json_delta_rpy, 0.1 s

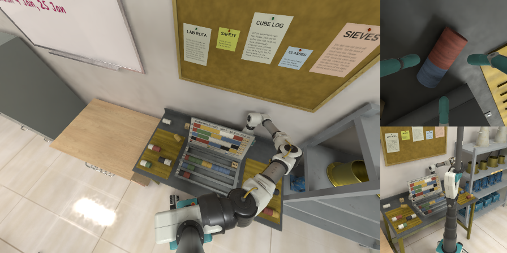R 442 -535 72, -28 8 -96, -96 -4 28, 76, tips 0 -45 199, 38 22 199, -38 22 200. Base. Head -10 59. Camera 42 -23 1191, 50 -8 -86, -17 -99 -1

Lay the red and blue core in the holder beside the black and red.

{"arm": {"position": {"x": -3.2, "y": 0.1, "z": -11.1}, "rotation": {"roll": 0.0, "pitch": 0.1, "yaw": -0.2}}}
